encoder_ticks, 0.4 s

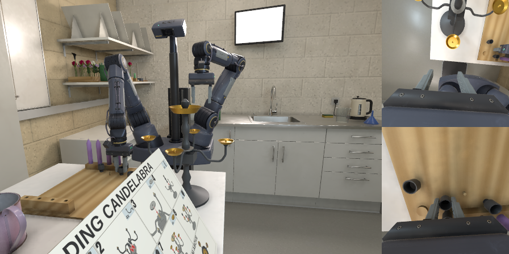R joints -23 33 -17 117 -19 35 24, 397 -159 935, 0 0 -100, 0 -100 0, 29. L joints -35 -12 -5 104 -22 92 29, 301 203 1242, 12 0 -99, 1 -100 0, 60. Torso joints 573. Base. Camera 1299 324 1330, -97 -16 -20, -17 99 -1
1788,2428,1852,3380,1836,2447,2320,29,1646,1912,1988,3230,1797,3095,2381,60,573,0,0,2048

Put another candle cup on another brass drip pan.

1786,2420,1854,3376,1837,2461,2318,0,1645,1919,1994,3236,1799,3087,2404,60,573,0,0,2048
